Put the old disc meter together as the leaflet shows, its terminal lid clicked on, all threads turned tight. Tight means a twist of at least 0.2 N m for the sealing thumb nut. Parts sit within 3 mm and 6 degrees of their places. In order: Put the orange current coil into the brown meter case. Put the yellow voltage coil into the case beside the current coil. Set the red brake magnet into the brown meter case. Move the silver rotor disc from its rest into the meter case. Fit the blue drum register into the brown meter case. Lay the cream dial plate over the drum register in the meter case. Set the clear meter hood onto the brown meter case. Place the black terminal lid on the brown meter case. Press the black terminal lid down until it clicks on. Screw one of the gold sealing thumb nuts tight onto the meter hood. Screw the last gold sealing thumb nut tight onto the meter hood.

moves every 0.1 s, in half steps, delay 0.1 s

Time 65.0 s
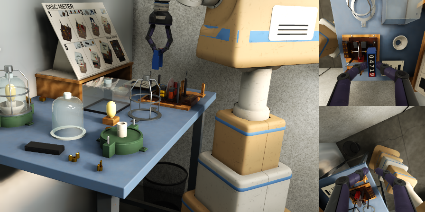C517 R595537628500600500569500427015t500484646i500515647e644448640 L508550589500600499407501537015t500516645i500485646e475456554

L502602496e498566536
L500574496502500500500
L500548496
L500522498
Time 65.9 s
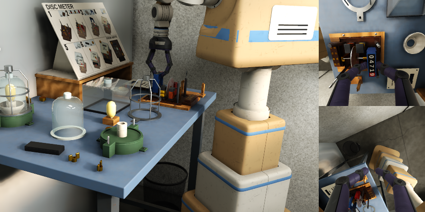C517 R595537628500600500568500427015t500484646i500515647e645448640 L508568588501600499407501537015t500516645i500485646e474467560

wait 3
L500508498
L502518496
L502518496
L502508500
L502504500
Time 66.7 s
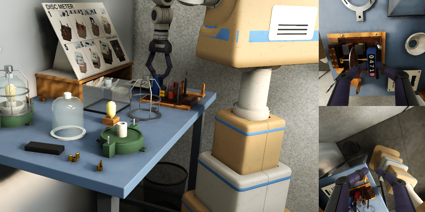C517 R595537628500600500569500427015t500484646i500515647e644448640 L508571588501600499407501537015t500516645i500485646e474469561

L504504500
L502506498
L502508498
L500506498
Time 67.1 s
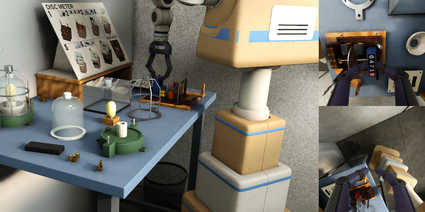C517 R595537628500600500569500427015t500484646i500515647e644448640 L508573588500600499407501537015t500516645i500485646e474471562

hold
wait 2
Lt500495498i500509497
Lt500499500i500501500
Lt500502500i500498500
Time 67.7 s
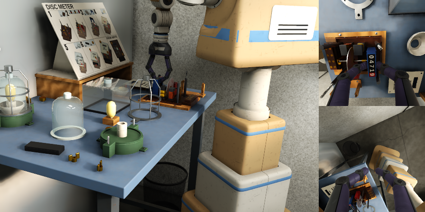C517 R595537628500600500568500427015t500484646i500515647e644448640 L508574589501600499407501537016t500517645i500484646e474471562

Lt500503500i500497500
hold
L502498498
hold
Li500499500
